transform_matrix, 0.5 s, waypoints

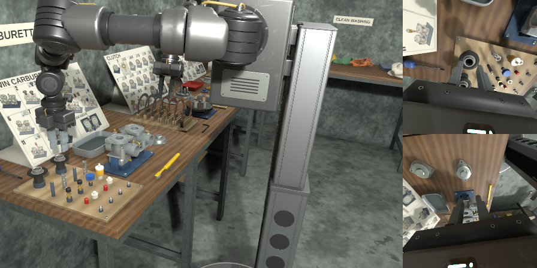R 377 -201 1045, 0 35 -94, -100 1 0, 28. L 598 168 952, 0 0 -100, -99 14 0, 32. Base. Camera -20 986 1428, 18 -90 -40, -97 -23 6
right matrix: -0.004 -1.000 0.004 0.377 -0.938 0.005 0.345 -0.201 -0.345 -0.002 -0.939 1.045; gripper: 0.028
left matrix: -0.136 -0.991 -0.002 0.598 -0.991 0.136 0.000 0.168 0.001 0.002 -1.000 0.952; gripper: 0.032
base: 0.000 0.000 0.000

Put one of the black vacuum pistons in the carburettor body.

right matrix: -0.001 -1.000 0.003 0.380 -0.940 0.002 0.340 -0.204 -0.340 -0.003 -0.940 1.049
left matrix: -0.143 -0.990 0.002 0.599 -0.990 0.143 -0.003 0.170 0.003 -0.002 -1.000 0.917
